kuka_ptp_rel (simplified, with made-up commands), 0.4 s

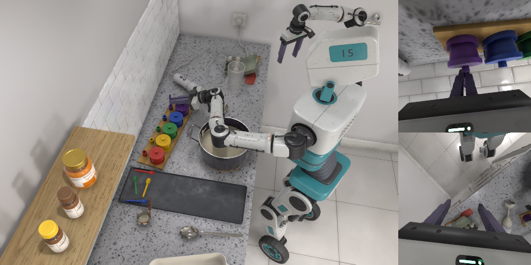R joints 147 45 -110 105 129 -100 75, 372 -215 1194, 7 -2 -100, 32 95 0, 85. L joints 79 27 -91 77 12 -76 93, 744 252 991, 82 42 -38, -46 89 0, 6. Torso joints 365. Base. Camera -235 1132 2320, 42 -47 -77, -75 -66 -1

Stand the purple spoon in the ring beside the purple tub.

L: PTP_REL {A1 -0.52, A2 -0.26, A3 -0.37, A4 -0.20, A5 -0.98, A6 -0.06, A7 0.61}
L: GRIP(25.4)
